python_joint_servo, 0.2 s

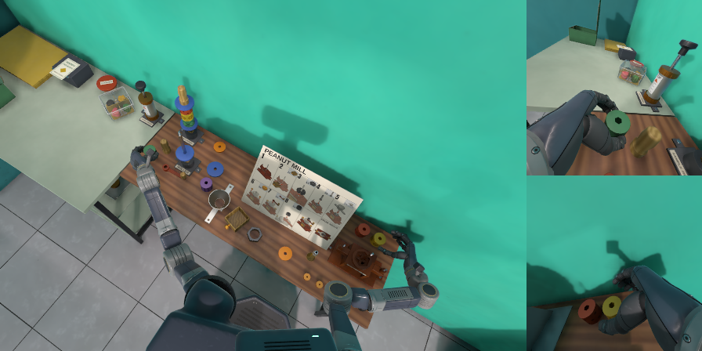R joints -15 53 76 75 12 -89 -18, 624 -236 86, 22 80 -56, 97 -26 0, 76, tips 15 2 124, 21 92 125, 4 92 125, -12 93 122, -27 94 108. L joints 71 47 -17 51 14 -37 62, 449 799 59, 75 16 -64, 21 -98 0, 45, tips 15 -18 124, 24 -77 125, 7 -78 125, -10 -40 58, -22 -41 53. Torso joints 528. Base. Camera 78 141 1245, 41 14 -90, 50 -86 9
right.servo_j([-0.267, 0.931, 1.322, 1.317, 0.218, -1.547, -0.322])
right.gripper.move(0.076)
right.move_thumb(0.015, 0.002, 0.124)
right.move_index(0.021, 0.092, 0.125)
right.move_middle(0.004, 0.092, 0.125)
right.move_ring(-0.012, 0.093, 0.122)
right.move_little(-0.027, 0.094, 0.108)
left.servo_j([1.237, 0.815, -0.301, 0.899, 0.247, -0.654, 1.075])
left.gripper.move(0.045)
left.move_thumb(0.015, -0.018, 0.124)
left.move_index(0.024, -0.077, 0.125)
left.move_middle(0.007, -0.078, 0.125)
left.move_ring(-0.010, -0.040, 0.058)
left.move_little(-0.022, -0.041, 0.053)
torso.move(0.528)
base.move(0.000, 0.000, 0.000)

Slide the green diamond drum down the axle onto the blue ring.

right.gripper.move(0.075)
right.move_thumb(0.015, 0.001, 0.124)
right.move_ring(-0.012, 0.092, 0.122)
left.servo_j([1.271, 0.828, -0.297, 1.046, 0.319, -0.816, 1.002])
left.gripper.move(0.030)
left.move_thumb(0.017, -0.035, 0.121)
left.move_index(0.023, -0.068, 0.124)
left.move_middle(0.006, -0.069, 0.123)
left.move_ring(-0.010, -0.041, 0.057)
left.move_little(-0.021, -0.041, 0.052)
